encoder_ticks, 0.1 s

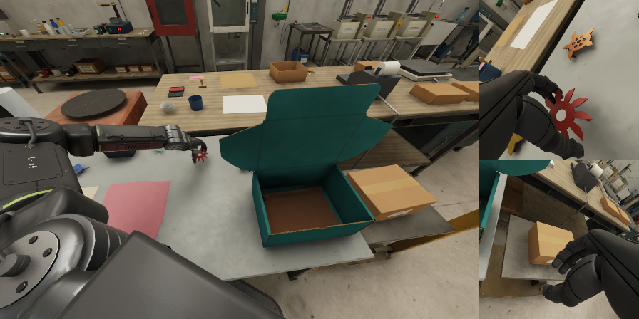R joints 126 104 -107 134 -103 76 -148, 383 -376 251, 0 0 -100, 100 0 0, 25, tips 13 21 104, 18 58 105, 3 57 105, -11 58 102, -23 60 91. L joints 96 78 -123 104 51 -35 55, 502 411 49, 0 0 -100, -100 -9 0, 67, tips 12 1 105, 21 -81 105, 5 -76 105, -9 -36 47, -18 -35 43. Torso joints 758. Base. Head 25 48. Camera 124 33 577, 61 28 -74, 42 -91 0
3479,3233,826,3578,878,2917,361,25,13,21,104,18,58,105,3,57,105,-11,58,102,-23,60,91,3137,2935,648,3227,2626,1649,2672,67,12,1,105,21,-81,105,5,-76,105,-9,-36,47,-18,-35,43,758,0,0,2048,2332,2593

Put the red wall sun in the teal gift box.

3479,3232,826,3578,878,2917,361,25,13,21,104,18,58,105,4,57,105,-11,58,103,-23,59,92,3145,2941,652,3233,2639,1638,2658,52,13,-17,105,20,-69,106,5,-74,105,-9,-36,47,-18,-35,42,758,0,0,2048,2330,2593
